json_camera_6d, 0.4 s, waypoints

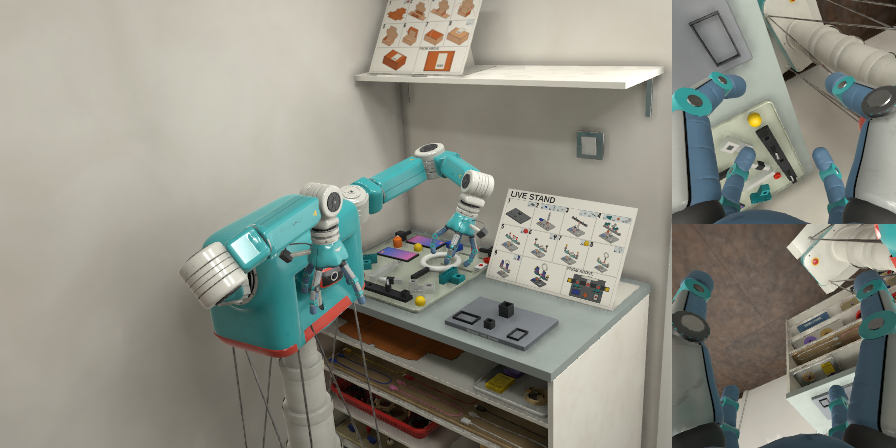R -8 150 1432, 11 93 34, 53 -34 78, 126, tips 0 -73 123, 72 0 123, 0 72 123, -72 0 123. L 318 89 1850, -30 92 26, -31 16 -94, 83, tips 0 50 124, 47 0 124, 0 -47 124, -47 0 124. Base. Camera 961, -11 -93 -34
{"right": {"position": [-0.008, 0.150, 1.432], "rotation": [-0.842, -0.097, 0.531, 0.529, -0.345, 0.775], "gripper": 0.126, "thumb": [0.000, -0.073, 0.123], "index": [0.072, 0.000, 0.123], "middle": [0.000, 0.072, 0.123], "ring": [-0.072, 0.000, 0.123]}, "left": {"position": [0.318, 0.089, 1.850], "rotation": [0.902, 0.359, -0.238, -0.313, 0.164, -0.936], "gripper": 0.083, "thumb": [0.000, 0.050, 0.124], "index": [0.047, 0.000, 0.124], "middle": [0.000, -0.047, 0.124], "ring": [-0.047, 0.000, 0.124]}, "base": [0.000, 0.000, 0.000]}

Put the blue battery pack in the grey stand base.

{"right": {"position": [-0.008, 0.151, 1.432], "rotation": [-0.842, -0.096, 0.532, 0.529, -0.344, 0.776], "gripper": 0.126, "thumb": [0.000, -0.073, 0.123], "index": [0.072, 0.000, 0.123], "middle": [0.000, 0.072, 0.123], "ring": [-0.072, 0.000, 0.123]}, "left": {"position": [0.341, 0.086, 1.962], "rotation": [0.910, 0.407, -0.078, -0.119, 0.076, -0.990], "gripper": 0.058, "thumb": [0.000, 0.042, 0.123], "index": [0.038, 0.000, 0.122], "middle": [0.000, -0.038, 0.122], "ring": [-0.038, 0.000, 0.122]}, "base": [0.000, 0.000, 0.000]}
